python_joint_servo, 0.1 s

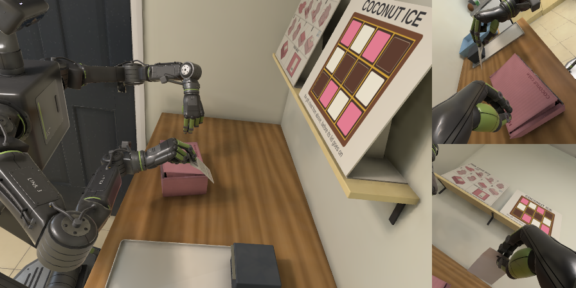R joints 65 45 -92 130 -35 -79 96, 515 -97 193, 86 12 -49, 49 5 87, 0, tips 15 42 124, 24 53 125, 6 53 125, -10 43 56, -22 41 51. L joints 78 40 -64 82 100 -83 -45, 520 160 155, 0 9 -100, -8 99 9, 0, tips 16 -43 124, 24 -53 125, 6 -51 126, -10 -41 61, -22 -40 55. Torso joints 410. Base. Camera 445 -849 706, 16 84 -51, 99 -13 10
right.servo_j([1.137, 0.787, -1.607, 2.261, -0.604, -1.380, 1.679])
right.gripper.move(0.000)
right.move_thumb(0.015, 0.042, 0.124)
right.move_index(0.024, 0.053, 0.125)
right.move_middle(0.006, 0.053, 0.125)
right.move_ring(-0.010, 0.043, 0.056)
right.move_little(-0.022, 0.041, 0.051)
left.servo_j([1.357, 0.694, -1.119, 1.436, 1.751, -1.457, -0.789])
left.gripper.move(0.000)
left.move_thumb(0.016, -0.043, 0.124)
left.move_index(0.024, -0.053, 0.125)
left.move_middle(0.006, -0.051, 0.126)
left.move_ring(-0.010, -0.041, 0.061)
left.move_little(-0.022, -0.040, 0.055)
torso.move(0.410)
base.move(0.000, 0.000, 0.000)

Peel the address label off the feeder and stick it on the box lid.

right.servo_j([1.111, 0.625, -1.619, 2.235, -0.622, -1.486, 1.614])
right.move_thumb(0.015, 0.047, 0.122)
right.move_index(0.023, 0.050, 0.124)
right.move_middle(0.006, 0.050, 0.123)
right.move_ring(-0.011, 0.044, 0.055)
right.move_little(-0.021, 0.041, 0.052)
left.move_thumb(0.016, -0.048, 0.123)
left.move_middle(0.006, -0.049, 0.125)
left.move_little(-0.021, -0.040, 0.055)
